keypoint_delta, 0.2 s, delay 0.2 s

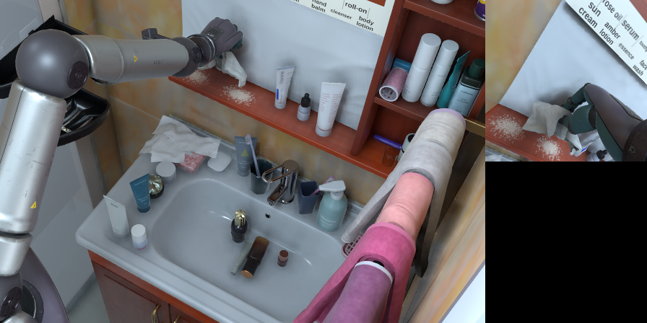R -1 999 1059, 20 91 37, 44 -42 79, 0, tips 15 36 124, 24 48 125, 6 51 126, -10 43 56, -22 42 51. Camera 1542, 3 80 60, 100 -4 0

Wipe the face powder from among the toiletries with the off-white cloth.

R501503499504501498506501496t506544474i491478488m498477485r500500501l500500500
